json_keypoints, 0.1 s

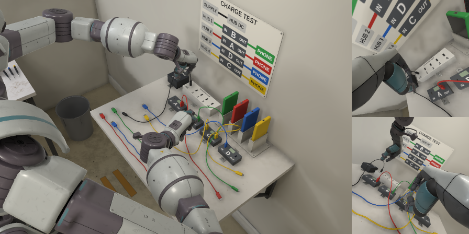R 609 -58 932, 55 15 -82, 80 20 57, 10, tips 24 37 133, 26 80 135, 9 55 92. L 774 186 965, 0 27 -96, -100 -3 -1, 17, tips 21 -32 153, 23 -84 155, 9 -55 93. Base. Camera 73 -696 1882, 41 55 -73, 80 -60 0
{"right": {"points": [542.8, -76.1, 1030.8, 597.5, -61.3, 924.0, 621.0, -55.5, 940.9], "thumb": [24.3, 37.1, 133.2], "index": [26.0, 79.5, 135.0], "middle": [8.9, 54.6, 92.5]}, "left": {"points": [773.3, 153.6, 1080.4, 754.9, 186.0, 964.8, 792.1, 186.9, 965.1], "thumb": [21.4, -31.8, 153.3], "index": [22.6, -84.2, 154.9], "middle": [8.7, -54.7, 92.9]}, "base": [0.0, 0.0, 0.000]}

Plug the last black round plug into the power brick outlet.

{"right": {"points": [542.5, -75.6, 1030.5, 597.3, -61.1, 923.6, 620.7, -55.2, 940.5], "thumb": [23.8, 37.6, 132.6], "index": [26.3, 79.7, 135.0], "middle": [8.9, 54.6, 92.6]}, "left": {"points": [718.6, 171.3, 1081.9, 699.5, 190.7, 963.5, 737.0, 191.1, 963.5], "thumb": [21.6, -32.0, 153.3], "index": [23.1, -83.8, 155.2], "middle": [8.7, -54.8, 93.0]}, "base": [0.1, 0.2, 0.000]}
